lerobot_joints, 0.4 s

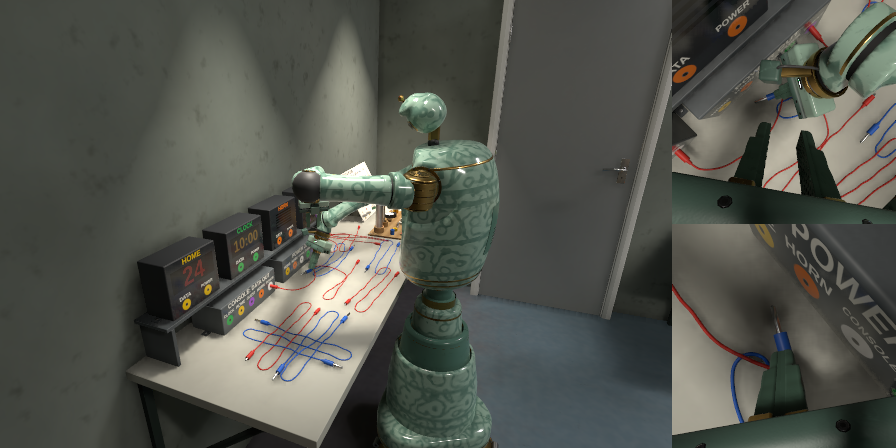R joints 67 15 -91 71 82 -56 10, 526 13 25, 20 40 -90, 90 -44 0, 0. L joints 102 31 -101 105 108 -74 40, 489 59 238, 19 -27 -94, -82 -57 0, 26. Torso joints 353. Base. Camera -157 1330 753, 37 -86 -34, -92 -39 -2
{"right_j1.pos": 67.4, "right_j2.pos": 14.8, "right_j3.pos": -91.0, "right_j4.pos": 71.5, "right_j5.pos": 82.4, "right_j6.pos": -55.8, "right_j7.pos": 10.2, "right_grip.pos": 0, "left_j1.pos": 102.2, "left_j2.pos": 31.2, "left_j3.pos": -101.0, "left_j4.pos": 104.5, "left_j5.pos": 107.6, "left_j6.pos": -74.2, "left_j7.pos": 39.7, "left_grip.pos": 24, "t1.pos": 352.8, "forward.pos": 0.0, "left.pos": 0.0, "turn_left.pos": 0.0}

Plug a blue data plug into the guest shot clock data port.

{"right_j1.pos": 67.2, "right_j2.pos": 14.0, "right_j3.pos": -91.1, "right_j4.pos": 70.3, "right_j5.pos": 82.6, "right_j6.pos": -55.8, "right_j7.pos": 9.8, "right_grip.pos": 0, "left_j1.pos": 102.2, "left_j2.pos": 31.2, "left_j3.pos": -100.9, "left_j4.pos": 104.2, "left_j5.pos": 107.8, "left_j6.pos": -74.2, "left_j7.pos": 39.4, "left_grip.pos": 24, "t1.pos": 351.9, "forward.pos": 0.0, "left.pos": 0.0, "turn_left.pos": 0.0}
